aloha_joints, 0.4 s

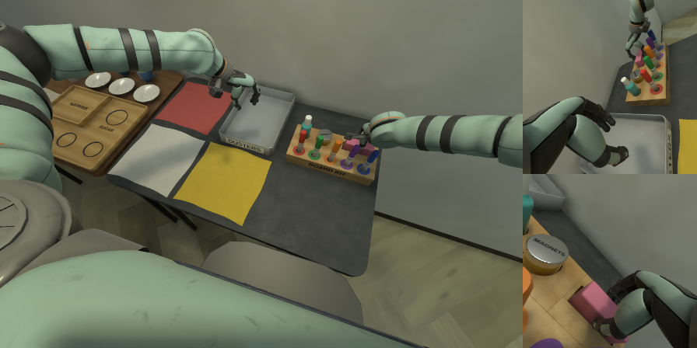R joints 83 37 -110 76 60 -46 105, 593 -154 72, 0 1 -100, 100 -6 0, 26, tips 12 19 104, 17 58 105, 4 58 105. L joints 76 68 -83 96 102 -41 10, 536 213 202, 0 0 -100, -72 69 0, 34, tips 12 -16 104, 17 -63 105, 3 -62 105. Torso joints 325. Base. Head 17 57. Camera 86 21 638, 47 16 -87, 29 -96 -2
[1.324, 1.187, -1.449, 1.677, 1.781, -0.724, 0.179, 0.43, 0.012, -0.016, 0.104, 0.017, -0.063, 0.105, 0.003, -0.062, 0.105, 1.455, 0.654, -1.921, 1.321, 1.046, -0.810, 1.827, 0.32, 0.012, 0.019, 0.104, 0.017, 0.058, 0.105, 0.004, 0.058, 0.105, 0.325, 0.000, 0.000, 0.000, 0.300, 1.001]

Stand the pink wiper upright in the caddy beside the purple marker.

[1.324, 1.187, -1.449, 1.677, 1.781, -0.724, 0.179, 0.43, 0.012, -0.015, 0.104, 0.017, -0.064, 0.105, 0.003, -0.063, 0.105, 1.439, 0.642, -1.919, 1.302, 1.030, -0.803, 1.830, 0.13, 0.014, 0.037, 0.099, 0.017, 0.047, 0.102, 0.004, 0.051, 0.103, 0.325, 0.000, 0.000, 0.000, 0.300, 1.001]
